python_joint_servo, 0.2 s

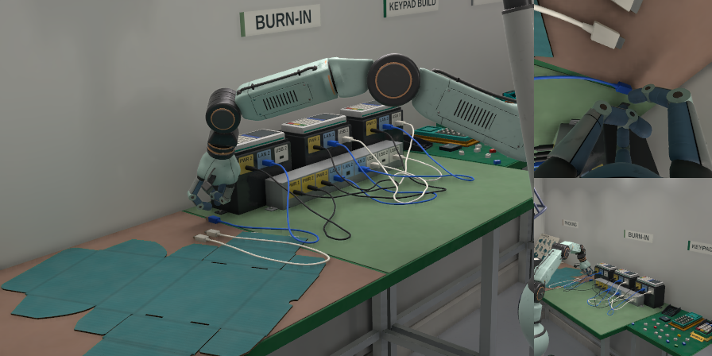R joints -36 47 48 -25 64 41, 614 354 837, 33 -10 -94, 94 6 33, 24, tips 0 28 100, 14 8 132, -14 8 132. Torso joints 110. Base. Camera -580 1333 1338, 69 -67 -27, -70 -71 -6
arm.servo_j([-0.624, 0.820, 0.836, -0.443, 1.114, 0.714])
arm.gripper.move(0.024)
arm.move_thumb(0.000, 0.028, 0.100)
arm.move_index(0.014, 0.008, 0.132)
arm.move_middle(-0.014, 0.008, 0.132)
torso.move(0.110)
base.move(0.000, 0.000, 0.000)

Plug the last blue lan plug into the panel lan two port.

arm.servo_j([-0.614, 0.811, 0.879, -0.410, 1.093, 0.669])
arm.move_thumb(0.000, 0.028, 0.101)
arm.move_index(0.015, 0.008, 0.133)
